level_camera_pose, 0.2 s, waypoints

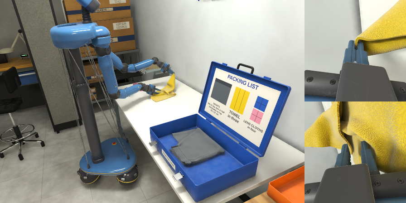R 5 817 1920, 73 49 48, -40 87 -28, 24. L 165 683 2065, 79 61 -7, -61 79 5, 4. Base. Camera 850, -3 43 90, 100 7 0
R501704730573549548460587472024 L541671766579561493439579505004 B500500500

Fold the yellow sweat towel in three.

R502702730570553547461584462027 L541671767579561493439579505004
